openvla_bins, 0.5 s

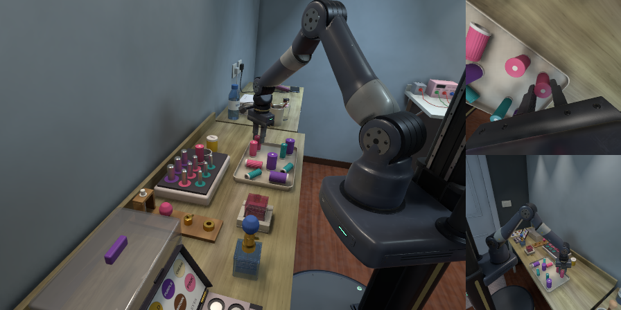R 108 -69 1155, -5 88 48, -62 -40 68, 30. Base. Camera 1344, 4 -88 -48

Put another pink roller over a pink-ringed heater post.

118 76 85 128 126 127 50 128 128 128
